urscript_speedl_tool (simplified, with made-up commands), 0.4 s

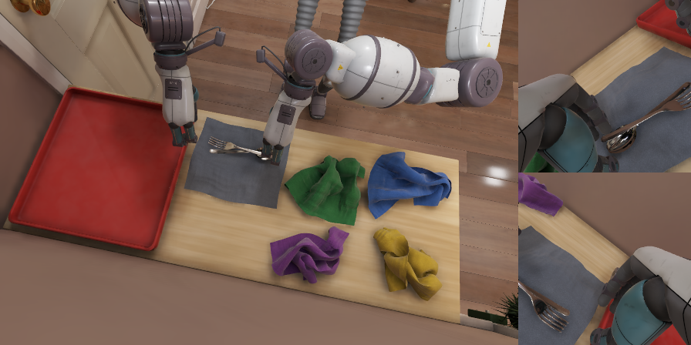R -150 661 320, 0 100 0, -7 0 -100, 34, tips 21 31 153, 30 85 155, 6 85 154. L 63 707 296, 0 100 1, 27 -1 96, 34, tips 21 -31 153, 30 -85 154, 6 -85 154. Base. Camera 765, 3 96 29, 100 -3 0

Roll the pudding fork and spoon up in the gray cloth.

right: speedl(in_tool([0.041, -0.067, 0.059, 0.01, 0.00, -0.04]), a=5)
right: rq_move(182)
right: set_thumb([0.000, 0.000, 0.000])
right: set_index([0.000, 0.000, 0.000])
right: set_middle([0.000, 0.000, 0.000])
left: speedl(in_tool([-0.028, 0.048, 0.004, 0.02, -0.01, 0.13]), a=5)
left: rq_move(183)
left: set_thumb([0.000, 0.000, 0.000])
left: set_index([0.000, 0.000, 0.000])
left: set_middle([0.000, 0.000, 0.000])
set_base([0.000, 0.000, 0.000])
